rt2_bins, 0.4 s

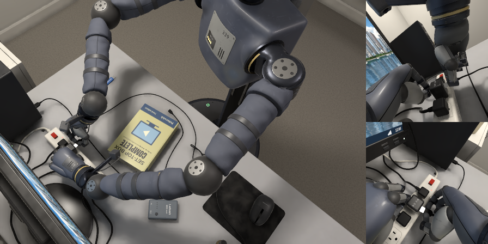R 623 8 48, 13 40 -91, 51 -81 -28, 3, tips 18 34 106, 18 58 108, 7 45 63, -10 43 56, -22 42 51. L 675 35 64, 18 -53 -83, -44 71 -55, 0, tips 12 -44 124, 17 -51 126, 6 -44 67, -10 -41 59, -21 -41 54. Base. Camera 566 522 1028, -27 -40 -88, -89 45 7

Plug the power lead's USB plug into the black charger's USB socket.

0 128 128 127 133 131 128 255 128 126 129 128 129 129 128 128 128 128 128 128 128 128 128 128 128 128 128 128 128 255 128 133 131 127 124 131 128 128 127 128 128 128 128 128 128 128 128 128
